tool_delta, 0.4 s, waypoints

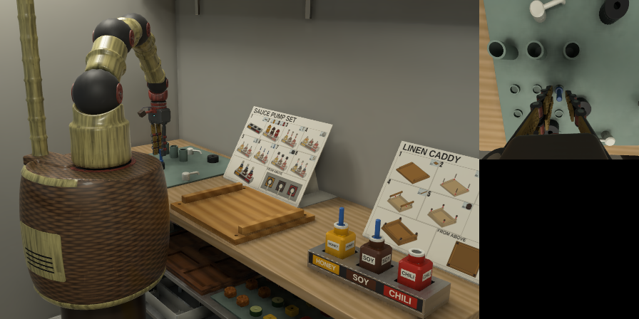R -326 599 2217, 0 100 0, 67 0 -74, 28. Base. Camera 664, 0 28 96, 100 0 0

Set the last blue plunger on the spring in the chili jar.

R500500500500500500480 B500500500
